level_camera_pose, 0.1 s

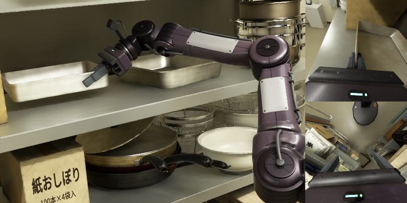R 745 399 1042, 0 100 0, -97 0 23, 110. L -194 233 1163, -80 51 -32, -42 -10 90, 6. Camera 1793, -2 25 97, 100 7 0
R686600510500600500403500523110 L451558541420551468458490590006

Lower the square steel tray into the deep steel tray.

L452553541418549471458482589000
